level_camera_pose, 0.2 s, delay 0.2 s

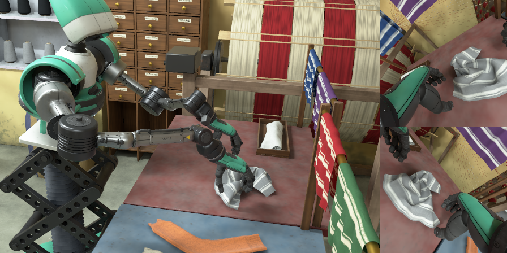R 150 649 1083, 6 100 1, 97 -6 25, 56, tips 15 11 124, 21 82 125, 4 82 125, -13 83 122, -27 85 109. L 143 640 1292, 4 100 2, -99 4 -15, 56, tips 15 -11 124, 21 -82 126, 4 -82 125, -13 -82 122, -28 -85 110. Base. Camera 1513, 1 39 92, 100 -3 0
R538662521506600501597494525056t500500500i500500500m500500500r500500500l500500500 L536660573504600502401504485056t500500500i500500500m500500500r500500500l500500500 B500500500

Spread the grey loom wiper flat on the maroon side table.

R538669521 L538669572504600502401505484056m500501500
